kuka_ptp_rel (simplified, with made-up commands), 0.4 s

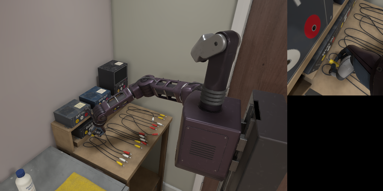R joints 78 30 -107 73 64 -60 164, 609 -154 848, 44 45 -78, -8 -84 -53, 1, tips 17 29 90, 15 47 92, 5 38 53, -9 36 47, -18 35 43. Torso joints 706. Base. Camera 56 538 1619, 30 -80 -51, -93 -37 3

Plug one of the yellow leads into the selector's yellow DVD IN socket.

PTP_REL {A1 -0.17, A2 -0.98, A3 0.62, A4 -2.83, A5 1.17, A6 0.43, A7 -2.74}
GRIP(0.0)
